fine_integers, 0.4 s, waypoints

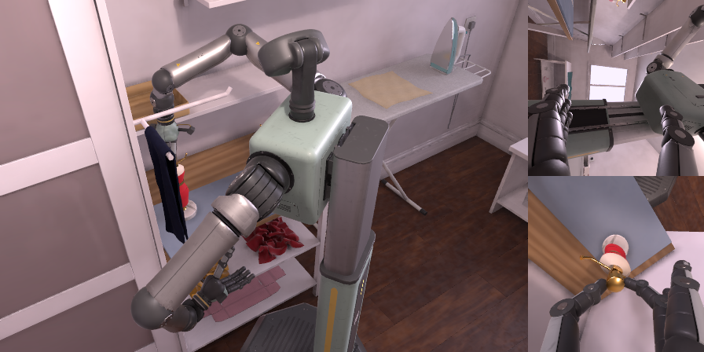R 572 -72 1025, 0 1 -100, -39 92 1, 21, tips 0 -21 144, 23 87 141, 0 18 146, -23 79 145. L 195 140 865, -32 -90 30, 19 26 95, 126, tips 0 76 145, 23 -74 147, 0 -74 147, -23 -74 147. Base. Camera -319 948 2004, 35 -69 -63, -90 -44 -2
57249,-7186,102533,6236,-30787,-89,2082,0,-2069,14416,2303,8717,14123,0,1783,14625,-2303,7854,14522,19520,13984,86468,12600,-1629,-3747,12610,0,7570,14488,2303,-7408,14654,0,-7408,14654,-2303,-7408,14654,0,0,0

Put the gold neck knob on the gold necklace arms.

57302,-7307,102448,-6082,-30830,-39,612,0,-1074,14063,2303,8923,13978,0,469,14201,-2303,7845,14529,19517,13964,86496,12617,-1682,-3744,12610,0,7576,14485,2303,-7410,14652,0,-7410,14652,-2303,-7410,14652,25,-14,-1
